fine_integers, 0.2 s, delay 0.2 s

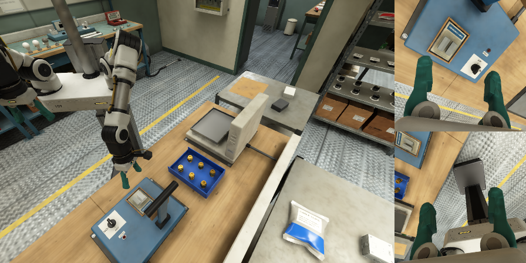R 464 26 1359, 0 0 -100, 0 -100 0, 72. L 560 268 1118, 27 7 -96, 90 -36 22, 72. Camera 938 459 1727, -69 10 -72, 13 99 1
46425,2633,135913,31405,0,-6,7200,56014,26771,111771,24891,17159,4045,7200

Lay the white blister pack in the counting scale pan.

46429,2648,135912,31414,1,0,7200,55881,25321,104456,28136,14055,3058,7200
